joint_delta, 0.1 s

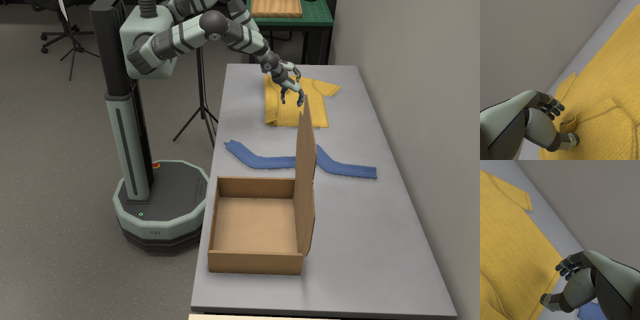R joints 124 15 35 90 34 3 -15, 614 -142 867, -1 1 -100, 100 0 -1, 45, tips 12 10 104, 18 68 105, 4 68 105, -11 68 102. L joints 119 -8 5 94 9 29 10, 636 142 807, 30 0 -95, -95 0 -30, 44, tips 12 -11 105, 18 -68 105, 4 -68 105, -10 -68 102. Torso joints 651. Base. Camera 458 -1559 1702, -3 78 -63, 100 3 0

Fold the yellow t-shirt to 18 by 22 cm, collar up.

R500500500500500500500499t500500500i500500500m500500500r500500500 L483504493452491471489500t500500500i500500500m500501500r500500500 B500500500
